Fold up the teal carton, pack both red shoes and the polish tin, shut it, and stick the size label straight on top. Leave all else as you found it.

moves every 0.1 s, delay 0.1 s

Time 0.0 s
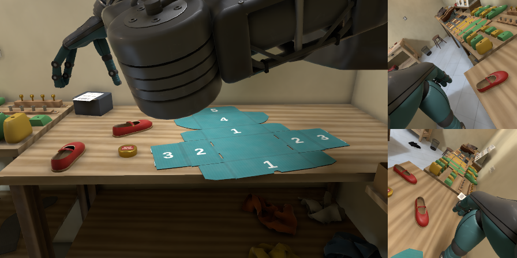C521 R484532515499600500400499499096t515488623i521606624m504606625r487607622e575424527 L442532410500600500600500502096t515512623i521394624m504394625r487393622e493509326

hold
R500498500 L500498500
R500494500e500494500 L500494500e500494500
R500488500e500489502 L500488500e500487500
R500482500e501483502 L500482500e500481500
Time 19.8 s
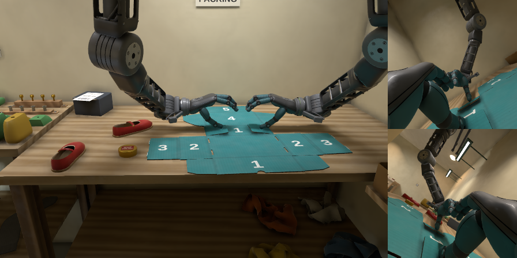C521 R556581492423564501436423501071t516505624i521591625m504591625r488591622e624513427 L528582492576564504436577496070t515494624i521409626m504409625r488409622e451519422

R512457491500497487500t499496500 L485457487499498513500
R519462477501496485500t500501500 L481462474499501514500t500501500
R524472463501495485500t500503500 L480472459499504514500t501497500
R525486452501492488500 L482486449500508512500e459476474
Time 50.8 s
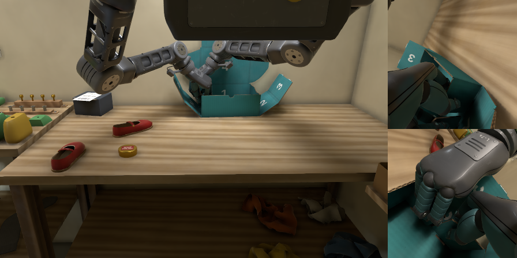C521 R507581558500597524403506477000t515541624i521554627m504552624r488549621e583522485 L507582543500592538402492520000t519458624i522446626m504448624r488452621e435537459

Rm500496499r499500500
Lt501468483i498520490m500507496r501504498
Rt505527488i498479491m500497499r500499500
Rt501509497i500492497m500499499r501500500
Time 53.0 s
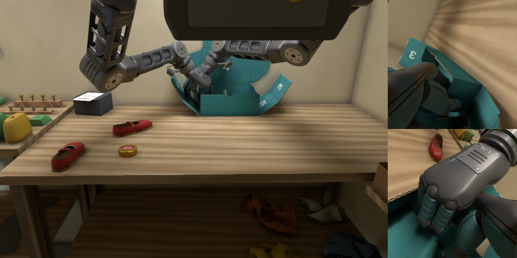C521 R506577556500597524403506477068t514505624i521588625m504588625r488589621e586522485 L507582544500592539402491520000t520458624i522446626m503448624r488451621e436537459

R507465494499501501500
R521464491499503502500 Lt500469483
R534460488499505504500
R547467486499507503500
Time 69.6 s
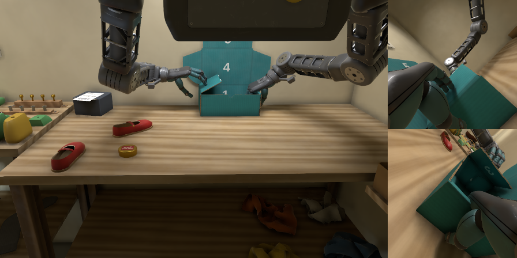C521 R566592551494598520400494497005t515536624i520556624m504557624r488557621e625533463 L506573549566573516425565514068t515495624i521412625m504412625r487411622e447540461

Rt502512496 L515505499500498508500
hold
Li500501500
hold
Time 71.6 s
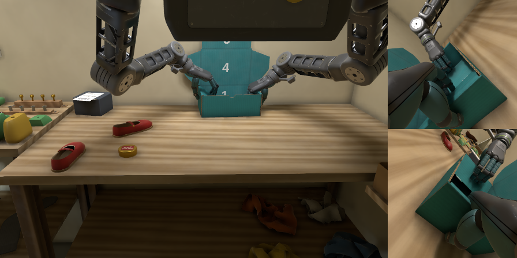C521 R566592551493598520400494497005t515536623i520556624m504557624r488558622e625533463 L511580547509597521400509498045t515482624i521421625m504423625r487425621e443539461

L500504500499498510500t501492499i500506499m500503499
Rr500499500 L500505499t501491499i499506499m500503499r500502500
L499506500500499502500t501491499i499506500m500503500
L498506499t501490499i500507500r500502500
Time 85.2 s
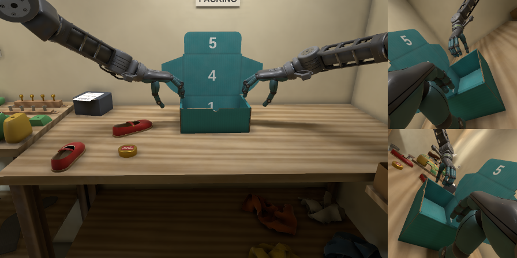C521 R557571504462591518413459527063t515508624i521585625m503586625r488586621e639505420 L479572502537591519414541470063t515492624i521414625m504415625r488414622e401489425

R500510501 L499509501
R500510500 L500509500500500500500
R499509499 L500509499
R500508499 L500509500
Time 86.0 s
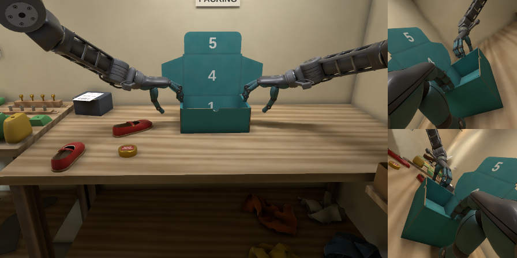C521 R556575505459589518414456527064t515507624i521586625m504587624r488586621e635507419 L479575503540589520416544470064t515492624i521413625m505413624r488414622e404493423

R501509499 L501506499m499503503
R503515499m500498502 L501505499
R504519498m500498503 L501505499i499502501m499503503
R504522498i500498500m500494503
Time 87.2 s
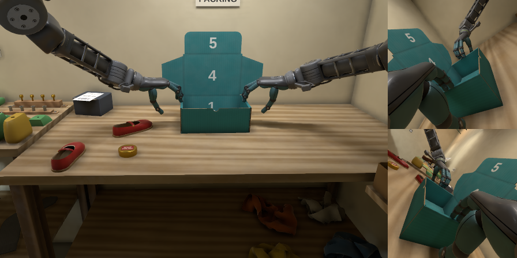C521 R556575505458589519415454526061t515507624i521583626m503585627r488586621e634508419 L478576503543588521417547471069t515492624i521409625m505407624r488414622e406495422

Rm501487498 L500523498i500507501m498511504
Ri500496500 L501522498i500510501m497514504
Ri500497500m502490498 Li499512501m497516504
Ri500499500m502491498 Li499514501m497519503
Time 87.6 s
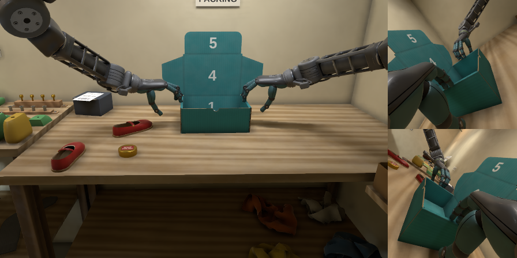C521 R555574505459589519415455527059t515508624i521581626m503583626r488586621e635508419 L477576503545587522418549472071t515492624i522407625m506405624r488414622e407496421

Ri500499500m502492498 Li499515501m497521503
Ri499500500 Li499516500m496522502
Ri500500499m501492498 Li499516500m496523502
Ri500500499m501492499 L501522498t500509500i499507501m496514503r500491500
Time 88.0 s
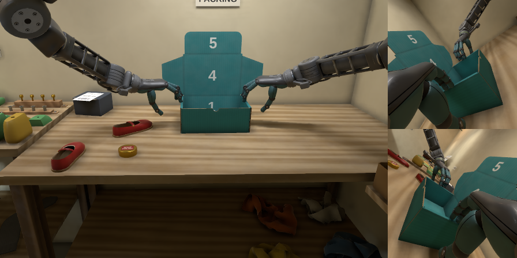C521 R555574505460590519414456527060t515508624i521583625m504584625r488586621e635508419 L478576503545586522418550472068t515492624i521410625m505408625r488414622e407496421

R504503496i501500500m501492499 L502517498t500512500i500502502m496509504r500488500
R503501496m501492499 L503512498i500500502m496508504
R503500496i500500501m501493499 L506507499i500500501m496508503
R503499498i500502500 L508502500i500500501m497508502e492490512
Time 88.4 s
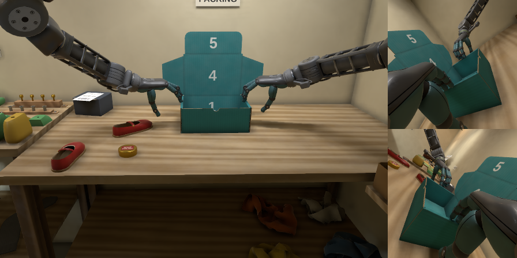C521 R555574505460590518414457527060t515508624i521583626m505582625r488586621e636507419 L478575503542588522417547471081t515504624i520409627m501407627r488403622e406495421

R502498498m500496499 L508498498i500498500m499506501e491488511
R500495499 L506493498i501497500m499504501
R500484499m500499500 L503481499i501496499m500499499
R502472500m500504501 L500471499498500503500m501494498
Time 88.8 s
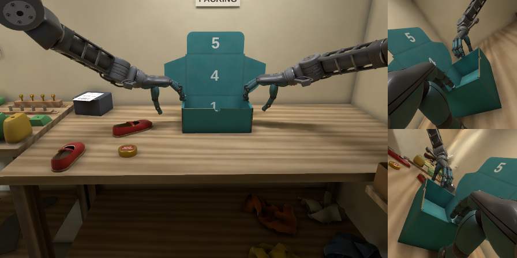C521 R556571504461590517414458527059t515508624i521585625m505579624r488586621e638506419 L480571502539590520415543469081t515504624i521406627m501411628r487402622e402490424

R511466502499496497500m499506501 L495471491492498506500i500497498m501492497
R520465502498492494500 L491476483487497510500i500498499m502493498
R527467504497489492500m499503500 L488481479484496513500m502496499
R531472503496487491500 L488489476483495513500m502498500e484459517
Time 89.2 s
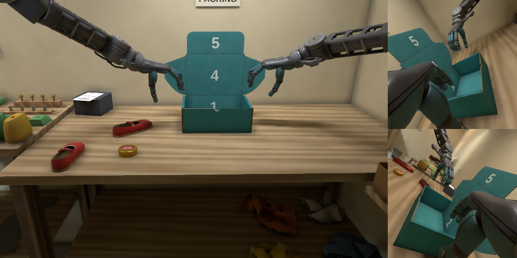C521 R563557504467594512408465519062t515508624i521585625m504585625r488586621e648497424 L476561496525597506412525461086t515504624i521402625m503403625r488402622e392472430

R534477503496486490500m500501500 L488495475482495513500
R533480502497486490500 L486499471481492513500
R530482502497487491500 L482501465481488515500
R523486501497490493500 L479503461484483515500
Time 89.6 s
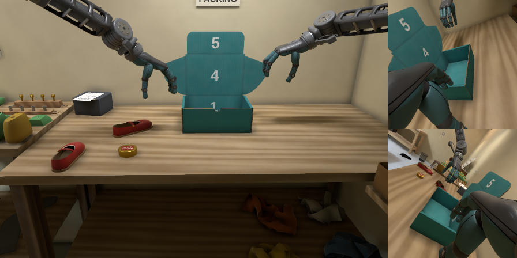C521 R578547505479598502402479502062t516508624i521585625m504585625r488586621e655488431 L469560482505598483415495447087t515504624i521402625m504402626r488402622e388462431

R512493501 L478505462490478512500
L480506463495476509500e494481479
L483506468499477506500e495482482
R500501500 L487507474503479504500
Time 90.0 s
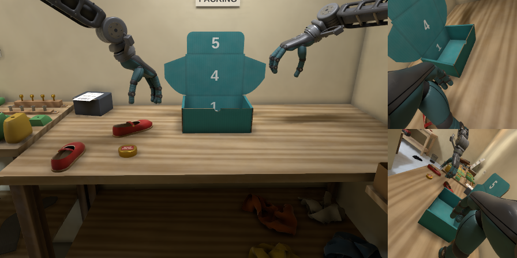C521 R581546505482598499402482498062t515508624i521585625m504585625r488586621e656487432 L460562467498597474438479424087t515504624i521402625m504402626r488402622e386454424

L489506479505481503500
L489507479505481503500
L489507478507481503500
L489508479508480503500
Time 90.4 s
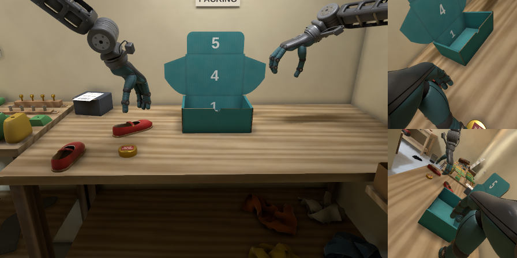C521 R581546505482598499402482498062t515508624i521585625m504585625r488586621e656487432 L455565458500599483463484408087t515504624i521402625m504402626r488402622e385449421

L488510477509478503500
L487516474511474503500
L489522476510477502500
L494527485506486501500
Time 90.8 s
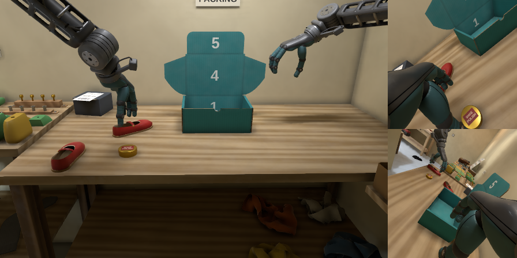C521 R581546505482598499402482498062t515508624i521585625m504585625r488586621e656487432 L450571449501600498496498400087t515504624i521402625m504402626r488402622e386456417

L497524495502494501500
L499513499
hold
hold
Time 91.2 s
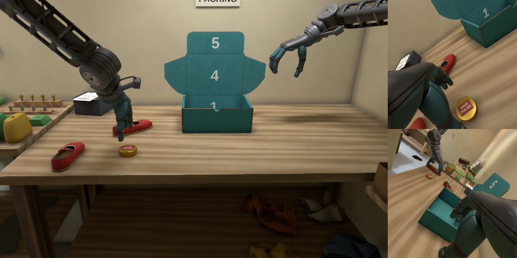C521 R581546505482598499402482498062t515508624i521585625m504585625r488586621e656487432 L449577447500600500501500400087t515504624i521402625m504402626r488402622e388462414

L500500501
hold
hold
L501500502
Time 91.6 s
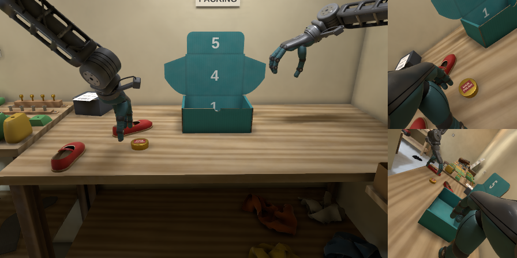C521 R581546505482598499402482498062t515508624i521585625m504585625r488586621e656487432 L449577448500600499501499400087t515504624i521402625m504402626r488402622e388462414

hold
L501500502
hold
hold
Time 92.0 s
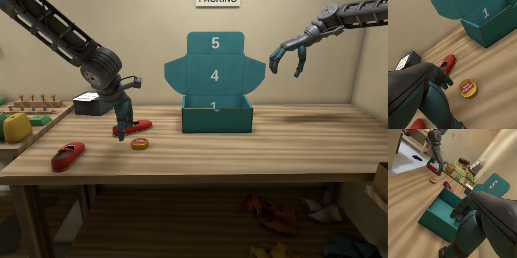C521 R581546505482598499402482498062t515508624i521585625m504585625r488586621e656487432 L449577448500600499501499400087t515504624i521402625m504402626r488402622e388463415

hold
L507500513
L513500526501500500500
L517501533
L515501529
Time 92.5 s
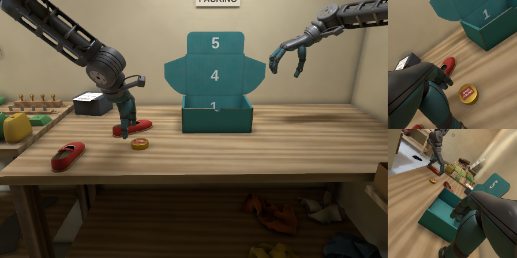C521 R581546505482598499402482498062t515508624i521585625m504585625r488586621e656487432 L453577455500600500501500400087t515504624i521402625m504402626r488402622e390467415

L509500518
L503500507501501500500
hold
L500500499500500500500
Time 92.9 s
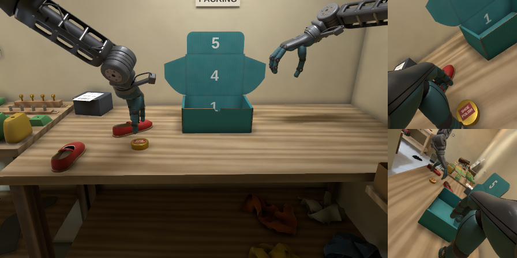C521 R581546505482598499402482498062t515508624i521585625m504585625r488586621e656487432 L456577462500600501501501400087t515504624i521402625m504402626r488402622e391470416

hold
hold
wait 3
L500500499
hold
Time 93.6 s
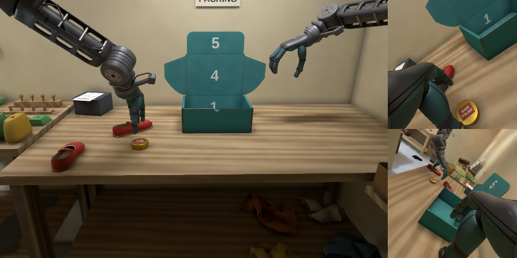C521 R581546505482598499402482498062t515508624i521585625m504585625r488586621e656487432 L456577462500600500501500400087t515504624i521402625m504402626r488402622e390470416

hold
hold
L500512499t500494500i500505500m500504500r500505500
L500523499
L501527498t500494500i500505500m500504500r500505500
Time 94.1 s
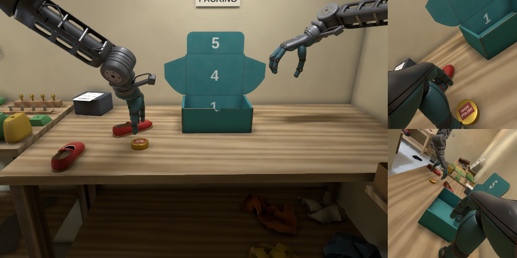C521 R581546505482598499402482498062t515508624i521585625m504585625r488586621e656487432 L456581461500600500501500400081t515501624i521405625m504404626r488405622e392473415

L500525499t500494500i500505500m500505500r500505500
L499523500t500494500i500505500m500505500r500505500
L500520500t500495500i500505500m500505500r500505500
L501512500t500495500i500505500m500505500r500505500
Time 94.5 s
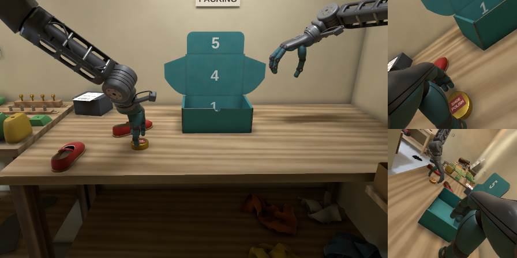C521 R581546505482598499402482498062t515508624i521585625m504585625r488586621e656487432 L456591461500600500501500400068t515494624i521412625m504410626r488411622e396480413

L500504500t500495500i500505500m500505500r500505500
Lt500495500i500505500m500505500r500505500
Lt500496500i500505500m500505500r500505500
Lt500496500i500505500m500505500r500505500
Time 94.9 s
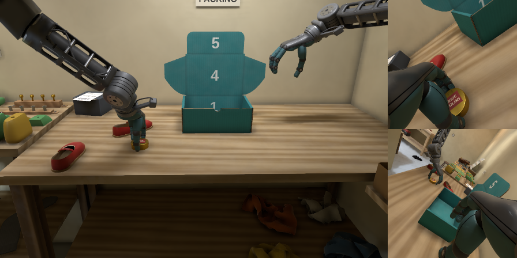C521 R581546505482598499402482498062t515508624i521585625m504585625r488586621e656487432 L456593461500600500501500400056t515488624i521418625m504416626r488417622e396481413

L500499500t500496500i500505500m500505500r500505500
Lt500501500i500499500m500505500r500505500
Li500499500m500506500r500505500
Lt500499500i500501500m500501500
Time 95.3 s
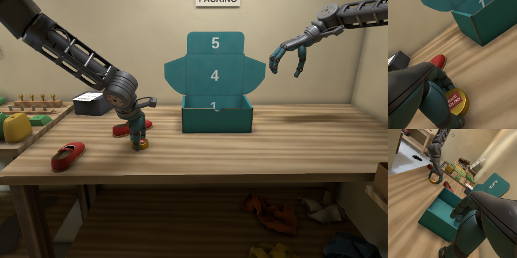C521 R581546505482598499402482498062t515508624i521585625m504585625r488586621e656487432 L456593461500600500501500400052t515488624i521419625m504422626r488423622e396480413

Lt501484498i500509499m500503499
Lt502470495i499516498m500506498
Lt503463490i499520496m500510497
Lt503465491i499521496m500511497
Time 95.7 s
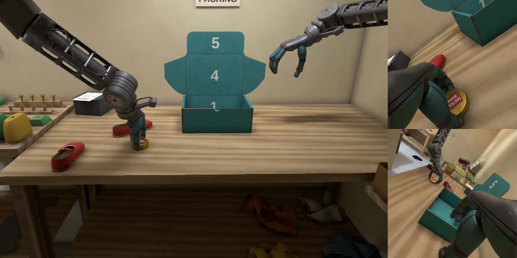C521 R581546505482598499402482498062t515508624i521585625m504585625r488586621e656487432 L456593461500600500501500400048t515485624i521421625m504422626r488426622e396480413

Lt503465490i500523495m501514496r500503500
L500498500
L500487500t503465490
L500474500
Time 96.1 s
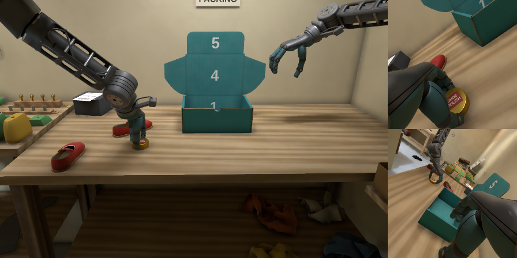C521 R581546505482598499402482498062t515508624i521585625m504585625r488586621e656487432 L456591461500600500501500400048t515484624i522421625m504422626r488429622e395479413

L499459500
L501449502
L509446507
L520451512
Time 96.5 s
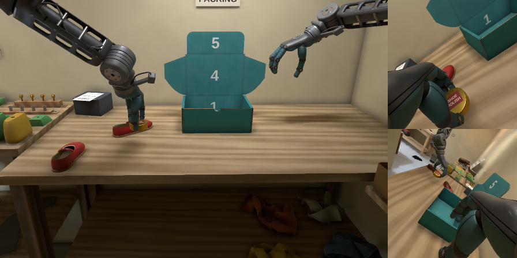C521 R581546505482598499402482498062t515508624i521585625m504585625r488586621e656487432 L457571462500600500501500400048t515484624i522421625m504422626r488429622e389466416

L534466521
L545483528e516540507
L552495532e526556509
L553500533e534559512
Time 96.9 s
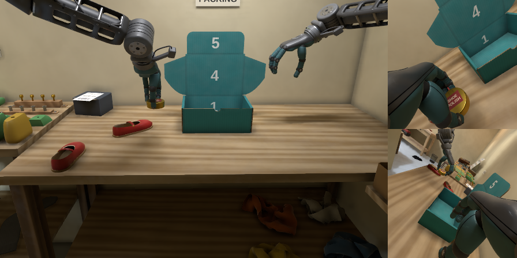C521 R581546505482598499402482498062t515508624i521585625m504585625r488586621e656487432 L475562472500600500501500400048t515484624i522421625m504422626r488429622e395479419

L553501532501501500500e540556515
L553501532e543551519
L552501532e547545522
L552501532e549539524
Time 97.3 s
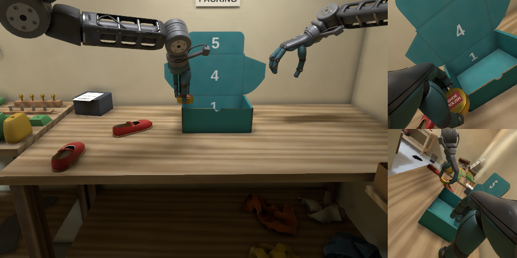C521 R581546505482598499402482498062t515508624i521585625m504585625r488586621e656487432 L497562485500600500501500400048t515484624i522421625m504422626r488429622e413501426

L552500532e551532526
L551500532e551526527
L548501530e549520526
L545501527e546514524
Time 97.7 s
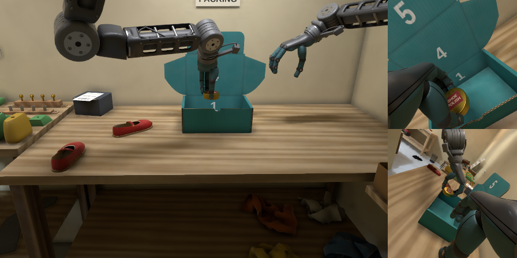C521 R581546505482598499402482498062t515508624i521585625m504585625r488586621e656487432 L519563498500600500501500400048t515484624i522421625m504422626r488429622e435513437

L540500524
L534500521
L520500513
hold
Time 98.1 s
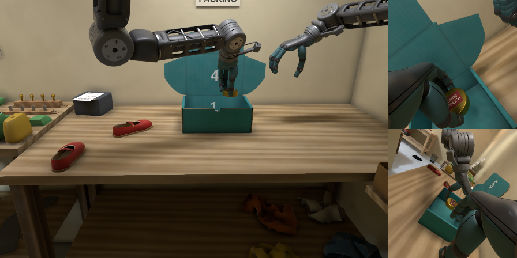C521 R581546505482598499402482498062t515508624i521585625m504585625r488586621e656487432 L533563506500600500501500400048t515484624i522421625m504422626r488429622e449516444

L499500500
hold
L501502500
L502514500
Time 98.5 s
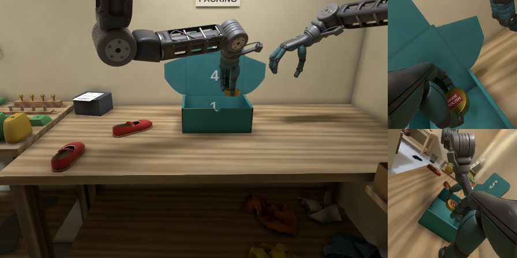C521 R581546505482598499402482498062t515508624i521585625m504585625r488586621e656487432 L533563507500600500501500400048t515484624i522421625m504422626r488429622e449516444

L504529500
L506542499e510503498
L507547499e513502499
L506542500e513502499
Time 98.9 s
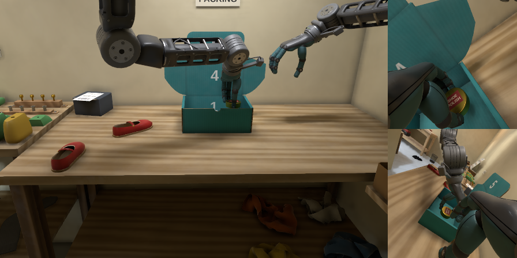C521 R581546505482598499402482498062t515508624i521585625m504585625r488586621e656487432 L535579507500600500501500400048t515484624i522421625m504422626r488429622e453517443

L505534500e512502499
L503526500
L501519500
L501510500
